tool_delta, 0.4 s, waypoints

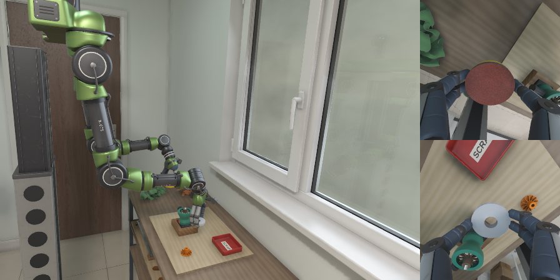R -15 640 1153, -1 100 0, -33 0 -94, 60, tips 0 -38 145, 12 39 147, -12 39 147. L -188 584 1441, 0 100 0, 77 0 -64, 67, tips 0 43 145, 12 -41 147, -12 -41 146. Base. Camera 1526, 1 22 98, 100 -6 0

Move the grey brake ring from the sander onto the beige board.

R505503580501501531485t500511498i500490499m500490499 L500500500500500500485t500481497i500513498m500514498 B500500500
